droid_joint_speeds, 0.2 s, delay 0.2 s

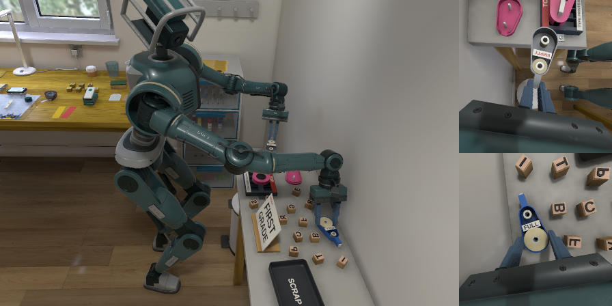R joints 71 20 -61 38 -140 89 90, 646 -336 35, 8 -35 -93, -97 -25 1, 51. L joints 50 35 -48 97 -101 89 134, 470 109 71, -4 -45 -89, -100 7 0, 10. Torso joints 340. Base. Camera 347 -1133 832, -4 82 -57, 100 8 5

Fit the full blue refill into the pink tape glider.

[-0.04, 0.31, 0.03, 0.69, 0.14, 0.17, -0.28, 0.61, 0.00, 0.00, 0.00, 0.00, 0.00, 0.00, 0.00, 1.00, 0.000, 0.000, 0.000, 0.00]
